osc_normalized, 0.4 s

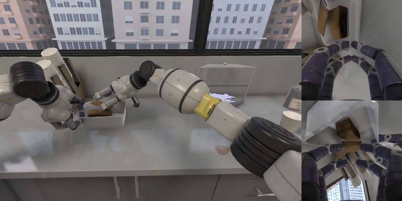R 795 458 125, 4 82 -57, -98 15 16, 50, tips 30 -38 213, 29 37 212, -29 27 208, -29 -27 208. L 662 552 79, 54 18 -82, -78 -25 -57, 2, tips 29 10 235, 29 -17 234, -29 -11 234, -29 9 234. Camera 160 23 508, 86 22 -46, 25 -97 0

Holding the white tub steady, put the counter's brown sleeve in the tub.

[-0.007, 0.073, -0.163, 0.000, 0.000, 0.000, 0.66, 0.000, 0.000, 0.000, 0.000, 0.000, 0.006, 0.000, 0.000, 0.000, 0.000, 0.000, 0.000, 0.000, 0.000, 0.000, 0.000, 0.000, 0.000, 1.00, 0.000, 0.000, 0.000, 0.000, 0.000, 0.000, 0.000, 0.000, 0.000, 0.000, 0.000, 0.000]
